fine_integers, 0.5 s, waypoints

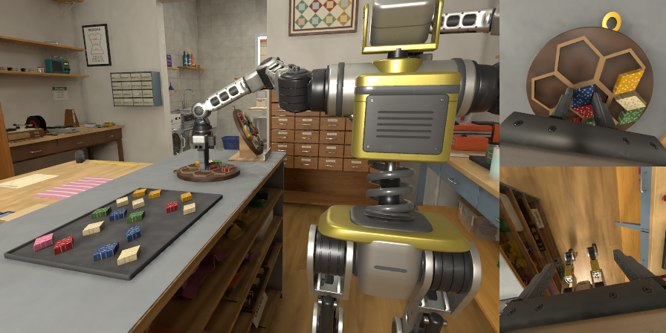R 394 -89 295, 0 0 -100, 0 -100 0, 110. L 305 606 38, 0 0 -100, 99 13 0, 36. Base. Camera -755 106 313, 93 28 -24, 29 -96 -1
39372,-8944,29534,-31410,27,-14,11000,30507,60575,3788,20707,23599,-1,3599,0,0,0

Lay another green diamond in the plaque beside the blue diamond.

39370,-8944,29533,-31406,33,-19,11000,27441,60406,6386,20013,24190,-3,4099,-7,-2,1
